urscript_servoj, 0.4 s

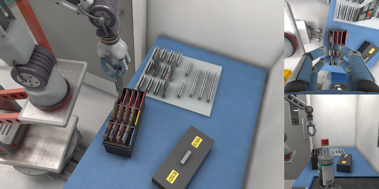R joints -5 -11 133 -1 55 8, 598 22 290, 4 -1 -100, 100 -4 4, 0, tips 18 -8 146, 18 8 146, -18 9 146, -18 -8 146. Torso joints 384. Base. Camera 763 -469 916, -8 54 -84, 99 14 0
servoj([-0.0841, -0.1928, 2.3263, -0.0196, 0.9678, 0.1320])
rq_move(254)
set_thumb([0.018, -0.008, 0.146])
set_index([0.018, 0.008, 0.146])
set_middle([-0.018, 0.009, 0.146])
set_ring([-0.018, -0.008, 0.146])
set_torso([0.384])
set_base([0.000, 0.000, 0.0000])

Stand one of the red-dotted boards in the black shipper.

servoj([-0.0848, -0.0921, 2.4386, -0.0236, 0.7530, 0.1382])
rq_move(255)
set_thumb([0.018, 0.003, 0.140])
set_index([0.018, -0.009, 0.137])
set_middle([-0.018, -0.010, 0.137])
set_ring([-0.018, 0.011, 0.137])
